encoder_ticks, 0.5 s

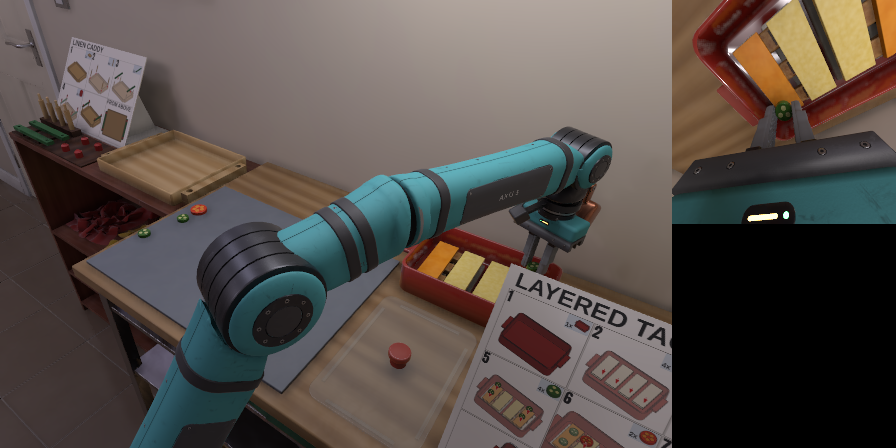R joints 4 25 66 0 89 -4, 901 -52 90, 0 0 -100, -1 100 0, 22. Camera 208 -360 620, 48 67 -57, 82 -56 3
2088,2329,2800,2048,3061,2000,22

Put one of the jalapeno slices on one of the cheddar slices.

2088,2327,2831,2048,3031,2000,20
